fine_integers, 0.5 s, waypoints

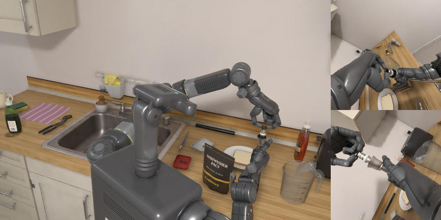R 518 -42 243, 55 80 26, 81 -58 6, 0, tips 64 96 78, 23 43 57, 5 42 52, -12 41 46, -28 39 50. L 496 -90 339, 5 -2 -100, -43 90 -4, 3, tips 17 -34 106, 18 -61 108, 6 -43 71, -10 -41 63, -21 -39 57. Base. Camera -418 -475 865, 64 62 -45, 70 -71 2
51755,-4204,24276,-13697,-7817,-18532,0,6401,9646,7841,2284,4278,5716,549,4248,5183,-1214,4147,4649,-2829,3879,4991,49629,-8993,33903,-6899,30156,-414,349,1731,-3351,10590,1803,-6066,10761,618,-4336,7095,-968,-4055,6307,-2088,-3923,5695,0,0,0

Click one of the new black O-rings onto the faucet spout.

51765,-4191,24293,-13763,-7821,-18482,0,6454,9544,7946,2287,4494,5585,522,4550,5220,-1207,4338,4575,-2870,4018,4928,49535,-8998,33786,-6894,30132,-516,262,1735,-3402,10612,1796,-6036,10748,612,-4340,7090,-979,-4091,6356,-2054,-3924,5686,5,-4,-5
